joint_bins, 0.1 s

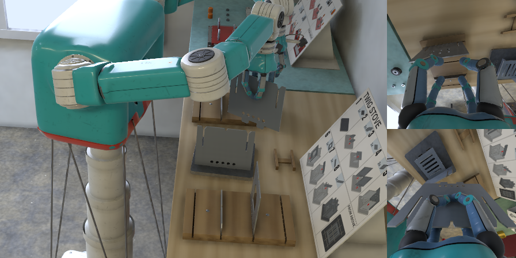R joints 103 27 -70 81 -77 101 -36, 438 -18 265, -1 -7 -100, 39 -92 6, 1, tips 0 -6 123, 7 0 123, 0 8 123, -8 0 123. L joints 83 73 -73 108 -81 87 11, 442 302 182, 1 0 -100, 74 -67 0, 45, tips 0 29 123, 29 0 123, 0 -29 123, -29 0 123. Torso joints 478. Base. Camera 561 -1357 1021, -18 82 -55, 97 24 5

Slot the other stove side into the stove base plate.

132 118 129 125 129 130 120 0 128 128 128 128 128 128 128 128 128 128 128 128 126 132 128 124 129 128 130 90 128 128 128 128 128 128 128 128 128 128 128 128 128 128 128 128
